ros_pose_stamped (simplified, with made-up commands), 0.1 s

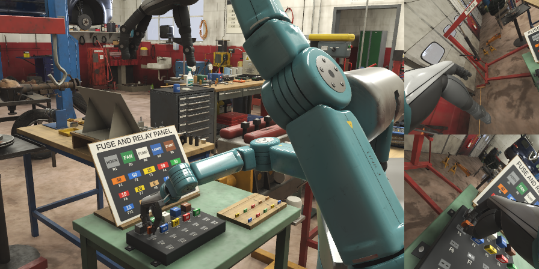R 593 -352 75, 6 -3 -100, 86 -50 7, 4, tips 15 37 124, 23 56 125, 6 56 125. L 454 -19 608, 10 0 -100, -100 0 -10, 96, tips 15 12 123, 21 -106 124, 4 -106 125. Base. Camera 245 642 639, 19 -95 -25, -98 -20 2
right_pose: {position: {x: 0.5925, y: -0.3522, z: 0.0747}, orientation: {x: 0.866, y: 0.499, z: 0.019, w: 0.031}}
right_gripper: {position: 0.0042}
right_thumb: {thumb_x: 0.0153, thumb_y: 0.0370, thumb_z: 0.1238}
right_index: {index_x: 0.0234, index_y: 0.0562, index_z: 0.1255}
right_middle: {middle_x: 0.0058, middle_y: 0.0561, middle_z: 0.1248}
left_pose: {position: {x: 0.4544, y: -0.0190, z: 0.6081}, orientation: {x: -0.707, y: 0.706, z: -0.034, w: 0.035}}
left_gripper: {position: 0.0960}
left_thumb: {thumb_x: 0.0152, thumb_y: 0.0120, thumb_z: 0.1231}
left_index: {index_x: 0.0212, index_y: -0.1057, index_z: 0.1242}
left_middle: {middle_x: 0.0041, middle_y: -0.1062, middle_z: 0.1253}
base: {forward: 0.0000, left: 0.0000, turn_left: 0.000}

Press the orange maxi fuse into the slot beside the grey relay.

right_pose: {position: {x: 0.5927, y: -0.3517, z: 0.0706}, orientation: {x: 0.866, y: 0.499, z: 0.019, w: 0.031}}
right_gripper: {position: 0.0000}
right_thumb: {thumb_x: 0.0164, thumb_y: 0.0495, thumb_z: 0.1197}
right_index: {index_x: 0.0225, index_y: 0.0498, index_z: 0.1231}
right_middle: {middle_x: 0.0055, middle_y: 0.0505, middle_z: 0.1223}
left_pose: {position: {x: 0.4544, y: -0.0191, z: 0.6081}, orientation: {x: -0.707, y: 0.706, z: -0.034, w: 0.035}}
